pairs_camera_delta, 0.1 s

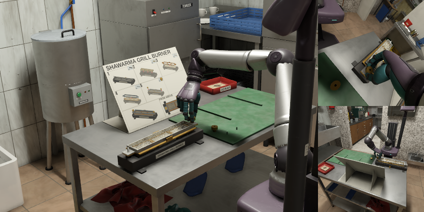R 130 42 1707, 4 93 36, -47 33 -82, 20, tips 15 28 124, 24 63 125, 6 63 125, -10 40 65, -21 39 59. Base. Camera 751, -5 -93 -36

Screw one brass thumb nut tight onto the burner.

position x=+0 y=+0 z=+0 rotation rx=+1.2 ry=+24.5 rz=+9.4 grip=-16 thumb thumb_x=+1 thumb_y=+13 thumb_z=-3 index index_x=-1 index_y=-7 index_z=-2 middle middle_x=+0 middle_y=-6 middle_z=-2 ring ring_x=+0 ring_y=+0 ring_z=-3 little little_x=+1 little_y=+0 little_z=-2 | base forward=+0 left=+0 turn_left=+0.0
